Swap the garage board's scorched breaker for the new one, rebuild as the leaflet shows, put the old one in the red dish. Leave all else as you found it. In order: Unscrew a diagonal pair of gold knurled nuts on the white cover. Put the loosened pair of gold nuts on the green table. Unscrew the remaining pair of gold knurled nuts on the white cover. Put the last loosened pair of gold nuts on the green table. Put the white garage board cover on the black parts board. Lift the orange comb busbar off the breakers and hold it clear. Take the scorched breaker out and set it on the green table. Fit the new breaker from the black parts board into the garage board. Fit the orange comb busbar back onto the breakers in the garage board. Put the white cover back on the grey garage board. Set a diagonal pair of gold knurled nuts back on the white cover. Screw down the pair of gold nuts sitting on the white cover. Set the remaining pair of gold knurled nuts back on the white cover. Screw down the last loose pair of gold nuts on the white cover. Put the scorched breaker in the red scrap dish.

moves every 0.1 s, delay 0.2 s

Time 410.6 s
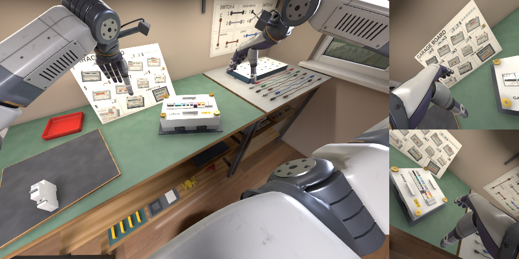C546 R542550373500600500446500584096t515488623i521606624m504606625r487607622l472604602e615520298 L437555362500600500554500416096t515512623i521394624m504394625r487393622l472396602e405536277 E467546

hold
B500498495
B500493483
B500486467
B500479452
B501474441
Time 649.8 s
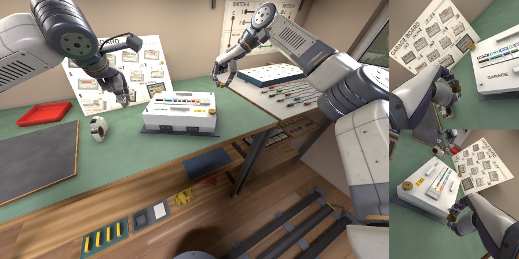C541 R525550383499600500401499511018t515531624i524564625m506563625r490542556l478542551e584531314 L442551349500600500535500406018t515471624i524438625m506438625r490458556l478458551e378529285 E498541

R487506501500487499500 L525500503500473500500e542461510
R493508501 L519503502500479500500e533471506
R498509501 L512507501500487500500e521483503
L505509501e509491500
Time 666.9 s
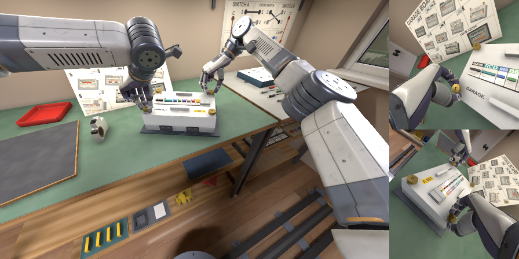C541 R516558384500600500401500487021t515528624i524564626m506564626r490541566l479539560e568534319 L456558350500600500575501434021t515472624i524436626m507435625r490460566l479461560e402506293 E498541

R501500500500534500500t502516496i499494498m500496497r500500497l501500497 L501500499500533499500t501484496i499505498m499504498r500500497l501500497
R500500500500546500500t502514496m500494497 L501500499500546499500i499507498
R500499500500553501500t502514496i499492497m500493497r500500497l501501497 L499500500500553500500t500486496i499508497m500506498r500500497l501500497
R500499500500553501500r500500497l501500498e528481483 L499500500500554500500r500500497
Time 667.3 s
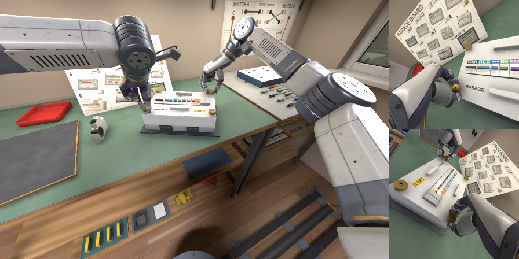C541 R516558384501600500401501514019t515529624i524563626m506563625r490541564l479539558e578535317 L456558350500600499554500416019t516471624i524437626m506436625r490460565l479461558e395508290 E498541

R500499500500553501500l500500498 L499500500501553500500l500500498
R499500500500552500500r500500497l500500498 L499500500500552499500r500500497l500500498
R499500500500553501500 L499500500500552499500
R499500500500553501500r500500497l500501498e478472499 L500500501500552499500t499487497r500499497l500499498e493531507
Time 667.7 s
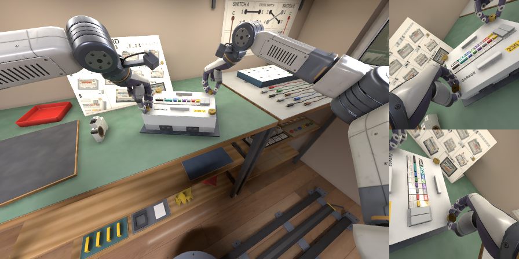C541 R517558384500600500444500583018t515530624i524563625m506563625r491540561l479539555e590526310 L456558350499600500473500404018t516470624i524437625m506436625r490460561l479461555e378523283 E498541

R500499500500553500500 L500500501500553500500e502540520
R500499501500554499500 L500500501500554500500
R500500501500557500500r499501499l500501499 L500501501500557500500t499486496r500499498l500499499
R500500500500559500500e442492509 L500500500500558500500
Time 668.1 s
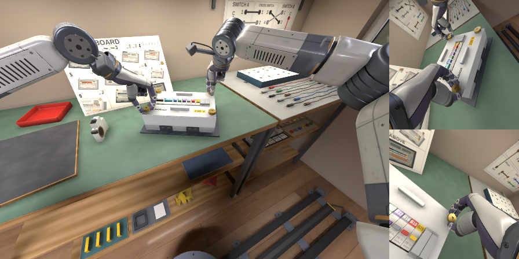C541 R517558384500600500515500599018t514530624i524563625m506563625r491540558l479540552e578516310 L456558350499600500415499448018t516470624i524438625m506437625r490459558l479460553e378537289 E498541

R500500500500559500500 L501500500499559500500e535503533
R500499500500542500500t504514496i498493498m500494498r500501499l500501499 L501500500499542500500r499499499l500499499
R500499500499519500500 L501500500499519500500
hold
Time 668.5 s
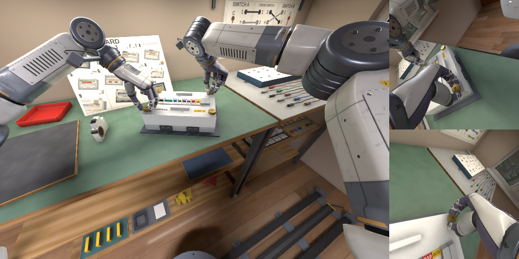C541 R517558384500600501582500558018t514529624i524562625m506562625r490541557l478541552e557515313 L456558350500600500403500524018t516470624i524437625m506437625r490459557l478459552e390540300 E498541

Rt504515496r500502499
Lt498488496r500499500
R500500500500499500500t502509498i499496499m500496499r500501500 Lt499493498i499504499m500503499
R500500500500496500500t500501500i500499500m500499500r500499500 L501500500500496500500t500499500i500501500m500501500r500500499
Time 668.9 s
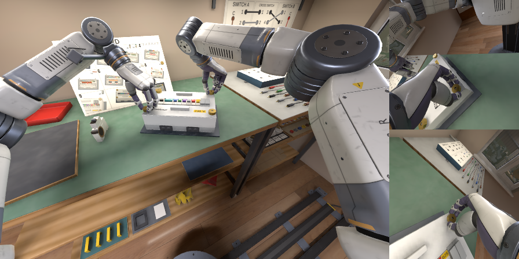C541 R516558384500600500586500551018t515529624i524562625m506562625r490543556l478542551e555515314 L455558350500600500405500532018t516470624i524437625m506437625r490458556l478458551e390540301 E498541

R500499500500486500500t500498500i500502500m500502500 L501500500500486500500t501501500i500498500m500498500r500501500
R500500500499468500500t500496500i500504500m500504500r500499500 L500500500500468500500t500503500i500496500m500496500e477496479
R500500500499453500500 L500500500500453501500i500496500m500496500
R500500499500447500500i500502500e553503491 L500499500500447500500m500498500
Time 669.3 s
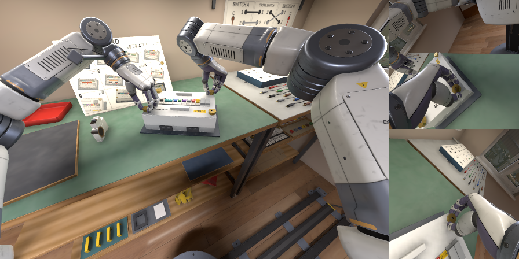C541 R516558384500600500578500562022t515527624i524564625m506564626r490542556l478542551e562515313 L456558350500600500402500519022t515473625i524436625m506435625r490458556l478458551e386539297 E498541

R500499499500446501500t500501500i500501500m500502500r500499502l500499501 L501499500501446500500m500499500r500501504l500501501
R500500499500445501500t500501500i500501500r500499504l501497503 L500500500501445500500l501502505
R501501500500445501500l500499503e539521495 L500500500500446499500r500501507l500502504
R501501500500447501500r500499506l500500505 L501500500500447499500m501500500l501502504
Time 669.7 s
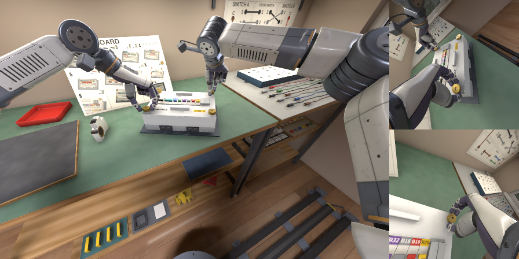C541 R516558384500600500516500599027t515525624i524567625m506567626r490541557l478542551e582519310 L456558350499600500415499447027t515474624i524433625m506433625r490459558l478459552e377534286 E498541

R500500500500448501500l500499505 L500500500500448499500i499499500r500500504l500501504e509475500
R500501501500448500500r500500504l500500503 L500500500500448500500r500500502l501500504
R500501501500448500500r500500502l500500502 L500500501500448500500r500500502
R500501501500447500500r500500502l501500501 L501500501500447500500
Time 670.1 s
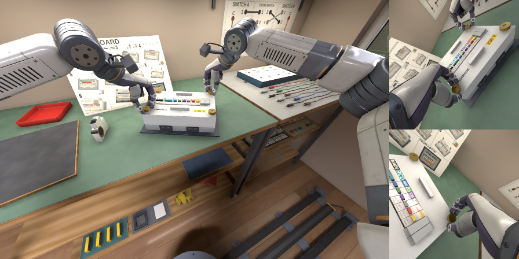C541 R516558384500600500443500582027t515526624i524567625m506568626r490540563l478540557e590529311 L455558350500600500474500403027t515474624i524432625m507432625r490460564l478461557e380525286 E498541

R500501501500448501500l501499502 L500500501500447500500r500500501e538474521
R500501500500451501500l501499501 L500500500500451501500
R500500500500456500500 L500500499499456501500e539473513
R499500500501466500500 L500500499499466500500e532472505
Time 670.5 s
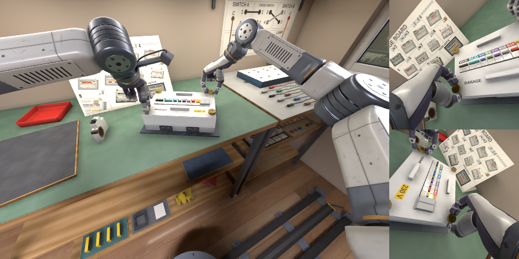C541 R516558384500600500403500523027t515526624i524567625m506568626r490540566l479539559e579536317 L455558350501600501546500411027t515474624i523432625m507432625r490460566l479461559e393516293 E498541

R499500499501482500500 L500499500500482500500
hold
R501500500500500499500
R500500501
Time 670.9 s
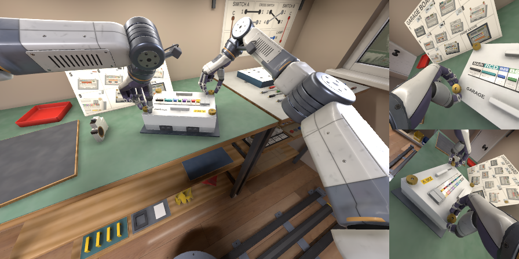C541 R516558384499600500401499484027t515526624i524567625m506568626r490540566l479539559e567535320 L456558350500600500576500436027t515474624i523432625m507432625r490460566l479461559e402508295 E498541

hold
hold
Rt500504500i500495500m500495500 Lt500495500i500505500m500504500e501497498
R500500500500501500500t500505500 L500500500500501500500m500505500e501494496
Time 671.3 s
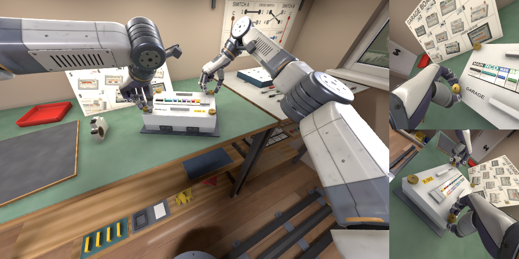C541 R516558384500600500401500484027t515526624i524567625m506568626r490540566l479539559e566535319 L456558350500600500576500435027t515474624i523432625m507432625r490460566l479461559e402508295 E498541

R500500500500503500500i500495500m500494500 L500499500500502500500t500495500i500505500e501492494
R500500500500505500500t500499500i500495500m500499500 L500499500500505500500t500500499i500505500m499500500e499493494
R500500500500511500500t500504499i500498499m500497499 L500500500500511500500t500494498i500502499m500502499e493498493
R500500500500519500500t501510498i499496499m500495498r500500498l500500499 L500500500500519500500t501489497i499505498m500505498r500500498l500500498
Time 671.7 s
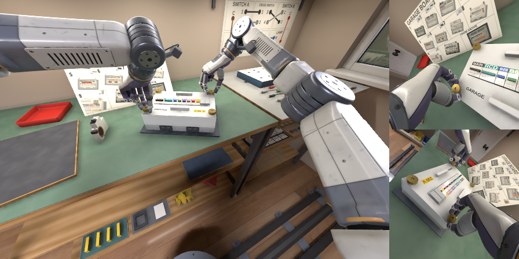C541 R516558384500600500401500487021t515528625i524563626m506564626r490540566l479539559e568535319 L456558350500600500575500434022t515472625i523436626m507436626r490460566l479461559e402506293 E498541

R501500500500534500500t502515496i499496498m500494497r500500497l500500497e543499488 L500500499500533500500t501488497r500500497
R501500500500546500500t502511497 L500500499500546500500l501500497e460525485
R500500500500552500500t502511497i499495498r500500497 L499500500500552500500r500500497
R500500500500552501500t502511497i499493498m499493497r500500497l501501498 L499500500500552500500t499490498r500500497l501499498
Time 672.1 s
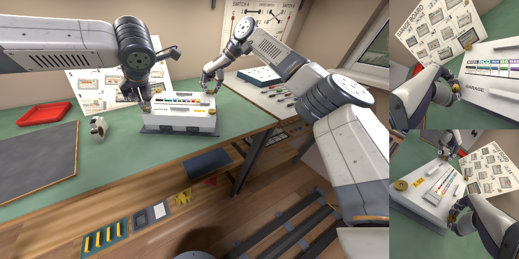C541 R516558384501600500403501523018t515530624i524563625m507563625r490540564l479539557e583534315 L456558350500600500547500412019t516471624i523437625m506436625r490460563l479461558e391511288 E498541

R500500500501551501500t502513496l501501498e515475486 L500500500500551500500t499489497i500506498m499505498l500500498e469527484
R500500500500551501500r500500497l501501498 L500500500500551499500t499487497m499506498r500500497l500500498
R500499500500551500500i498493498l500500498 L500500500500551499500t499487496i499507498l500500498
R499500500500551500500r499501497l500500498 L500500501500551500500r500499497l500499498
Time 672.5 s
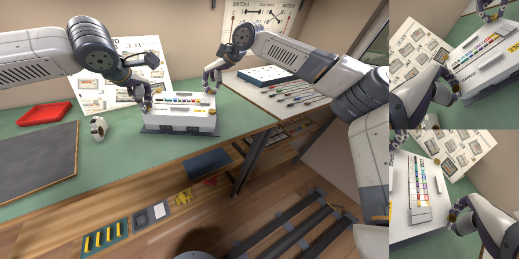C541 R516558384500600500442500582018t515530624i524563625m506563625r491540561l479540555e590525309 L456558350499600500475500403019t516470624i524437625m506436625r490460561l479460555e378522282 E498541

R500500500500552500500e469474501 L500500501500552500500l500499498e500538517
R500500501500554501500t503512497l500501498 L500500501500554500500t499487496l500499498e509539526
R500500501500557500500 L499500501500556500500
R501499500500558500500r500501499 L500500500500558500500r499499499l500499499
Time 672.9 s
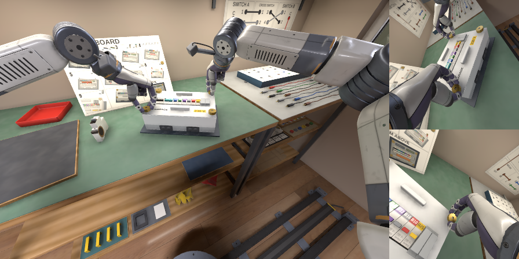C541 R516558384500600500512500599018t515530624i524563625m506563625r490541558l479540553e578515310 L456558350500600500417500444018t516470624i523437625m505437625r490459558l479459552e378536288 E498541

R501500500500560500500e438499510 L501500500500560500500e534504534
R500500500500546500500 L501500500499546500500
R500499499500522500500t501514496r500501499l500501499 L501500500499523500500r500498499
L501500500500507501500
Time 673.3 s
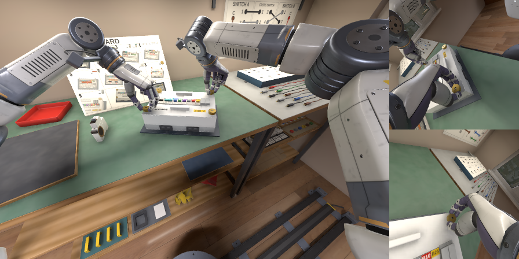C541 R517558384499600500575500566018t516529624i524562625m506562625r490541557l479541551e562514313 L455558350500600500401500513018t516470624i524437625m505437625r490458557l478458551e386540297 E498541

hold
R500500500
Rt501510498i499495499m500496499r500501500 L501500500500499501500t498491498i499504499m501504499
R500500500500496500500t500503500i500499500m500499500r500501500 L501500499500496501500t499497500i500501500m500501500
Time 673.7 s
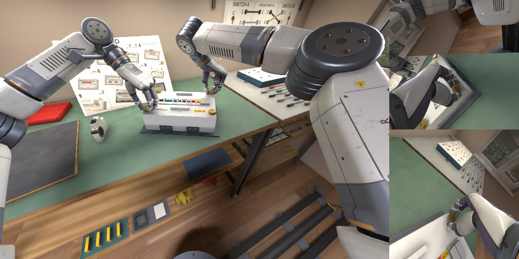C541 R516558384500600500586500550018t515529624i524563625m506562625r490542556l478542551e555515313 L455558350501600500406501533018t516470624i524437625m505437625r490457556l478458551e390540301 E498541

R500500500500489500500t500499500i500501500m500501500r500499500 L501500499500489501500t500501500i500499500m500499500e492495493
R500500501500472500500t500496500i500503500m500503500r500499500 L501500500500472501500t500503500i500496500m499497500
R500500500500456500500i500503500e545496492 L500500500500455501500
R501500499500447500500m500502500 L500500499500447500500i500498500
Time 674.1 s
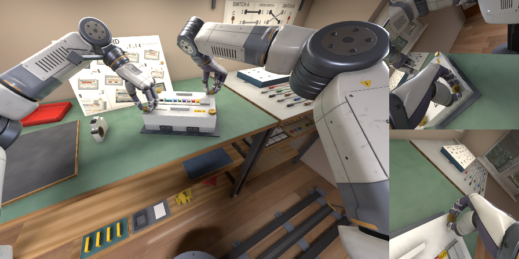C541 R516558384500600500575500566022t516527625i524564626m506564625r490542556l478542551e561514313 L456558350500600500401500514022t516473625i524435625m506436625r490457556l478458551e387539297 E498541

R500499499500445500500i500502500m500502500l500500501 L500500499500446500500m500498500r500501502l500501501e477486471
R500500500500445500500r500499504l500500503 L500499500500446500500i500499500m501498500r500502503l501502503
R500501500500446501500l500499503e540520495 L500500500500446500500t499501500r500502507l501502506
R501501500500447501500m501501500r500499507l500498504 L501500500500447499500r500500505l500500504
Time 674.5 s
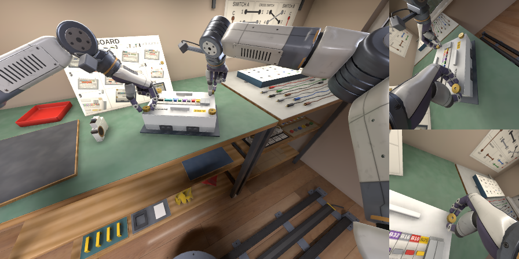C541 R516558384501600500518500598026t515525624i524567626m506567625r490542556l478542551e577515310 L455558350499600500413499450025t516474624i524433625m505433625r490457557l478459552e378536289 E498541

R501500501500448501500l500499503 L501500500500448499500r500501503l500501503
R501500501500449501500r500500504l501497504 L500500500500449500500r500500502l500500502
R500500501500448500500l501498503 L500500501500448500500r500500502
R500501501500447500500r500500502l501499503e484521514 L500500501500447500500r500500502l501500502e531472518
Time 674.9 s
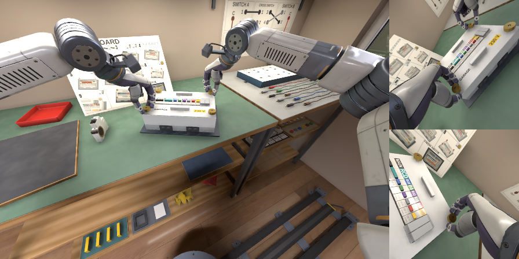C541 R516558384500600500439500579027t515525624i524568626m507568625r490540564l478540556e590528310 L455558350500600500479500402027t515474624i524432625m506432625r490459563l478461557e379526285 E498541

R499501501500447500500 L500500500500446500500r500500502
R500500501501451501500 L500500500500450501500
R500501500501456500500r500500501l500500501 L501500500499457501500r500501501l500500501e538476515
R500501500500464500500 L500500500499464500500r500501501e535470506
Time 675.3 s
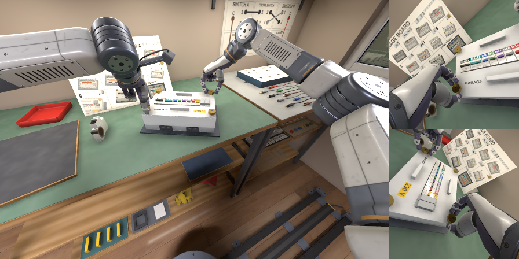C541 R516558384500600500402500518027t515525624i524568626m507568625r490540565l479539559e580535316 L455558350500600501550500414027t515474624i524432625m506432625r490459565l479461559e392516293 E498541

R499499499500478500500 L500499500500478500500
hold
hold
L500500500
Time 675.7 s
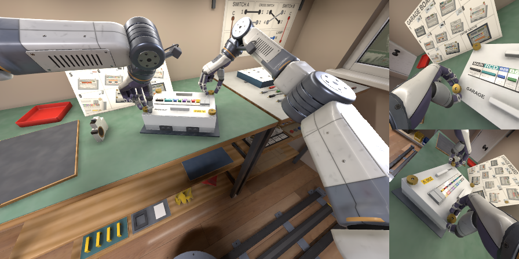C541 R516558384499600500401499484027t515525624i524568626m507568625r490540566l479539560e567535320 L456558350500600500576500435027t515474624i524432625m506432625r490460566l479461560e401509295 E498541

Rt500501500i500498500m500499500 L500500500500500500500t500499500m500501500
Rt500505500i500494500m500495500 Lt500495500i500504500m500505500
hold
R500501500500502500500t500505500i500494500m500495500 L500500500500502500500t500495500i500504500m500505500
R500501500500504500500t500502499i500498499m500499499 L500500500500504500500t500501500
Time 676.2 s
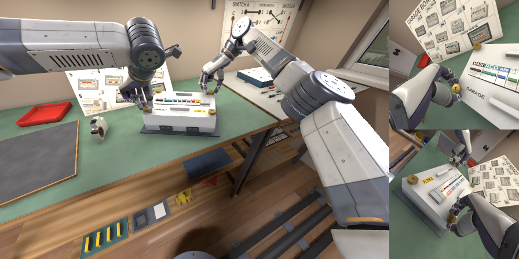C541 R516558384499600500401499484021t515527625i524563626m507564625r490540566l479539560e567534319 L456558350500600500576500435022t515472625i524435625m506436626r490460566l479461560e401509295 E498541

R500501500500508500500t500507498i499496499m499497499r500500499l500501499 L500500500500508500500t500494498m500503498r500500499l500500499
R500501501500515500500t501513497i499494498m499495498r500500497l501500497 L500500500499515500500t501488497i499504499m500505498r500500497l500500497
R501500501500528500500t502516496i499493498m499494498e536500491 L500500500499528500500t501484495i499506498m500506497l501500497e478507488
R501500500500542500500r500500497l501500497 L500500500500542500500r500500497
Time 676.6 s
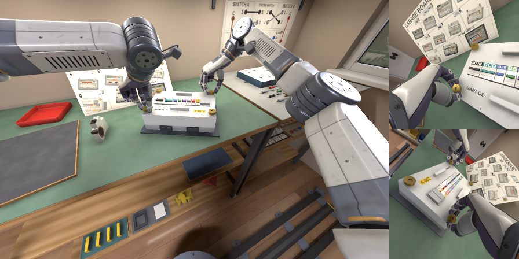C541 R516558384500600500400500493020t515528624i524562626m506563625r490540566l479539559e570535319 L456558350500600500570500429020t515471624i524436625m506437625r490460566l478461559e400509294 E498541

R500500500500551500500t502515496i498491498m500494498r500500497l501500497 L500500500501550500500t500486496i499507498m500507497r500500497l501499498
R500500500500553500500t502514496i498491497m500493497e533482482 L500500500500552499500l501500498e462525479
R500500500500551501500r500500497l500500498 L500500500500551500500r500500497l500500498
R500500500500550501500r499500497l500500498 L500500500500551500500r500500497l500500498
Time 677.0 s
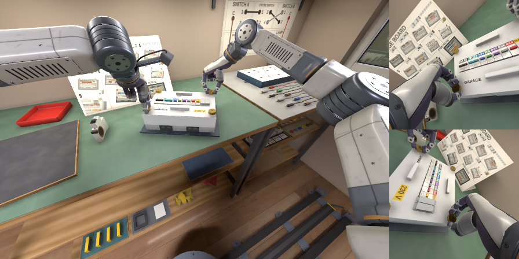C541 R516558384501600500419501558018t514530624i524562626m506563625r491540561l480539555e588531312 L456558350500600500509500400018t516470624i524436625m506437625r490460561l479460556e384517286 E498541

R500500500500550501500e494471492 L500500500500550500500
R500500500500551500500t503514496r500501497l500501498 L500500500500550499500r500499497l500499498
R500500500500552500500 L501500500500551500500e497532511
R500500500500553500500 L501500500500553500500e505534520
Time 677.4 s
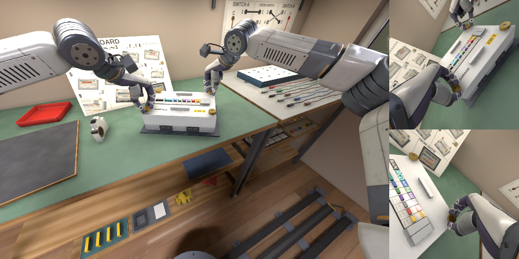C541 R516558384500600500468500595018t514530624i524562625m506563625r490540559l479539553e589523309 L455558350499600499449499414018t516470624i524436625m506437625r490460559l479460554e377525283 E498541

R500500500500555500500 L500500500500556500500r499499499l500499499
R501500500500557500500m500494498r499501499l500501499e446488508 L500500499500558500500
R501500500500559500500 L501500499500559500500
R500500500500553500500 L501500499500553499500m500507498r500498499l500499499e532501529
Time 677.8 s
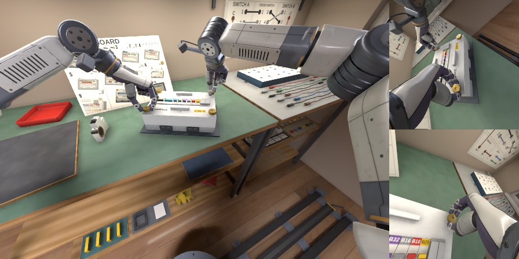C541 R516558384500600500552500585018t515529624i524562625m506562625r490541557l479540551e570513311 L455558350499600500401499484018t515470624i523436625m506437625r490459557l478459552e382539293 E498541

R500500500500532500500r500502499l500501500 L501500499500532499500
R500500499500511500500
L501500499501502501500
hold
